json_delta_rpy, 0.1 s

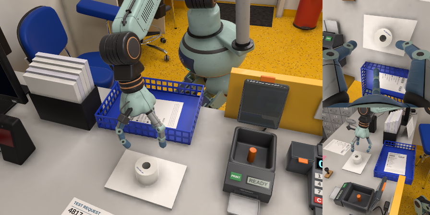R 444 513 154, -6 28 -96, 34 -89 -29, 99, tips 0 -58 147, 50 29 147, -50 29 147. Camera 600 990 707, -29 -68 -67, -90 43 -5

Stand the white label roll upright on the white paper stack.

{"arm": {"position": {"x": -0.5, "y": -0.4, "z": 0.8}}}
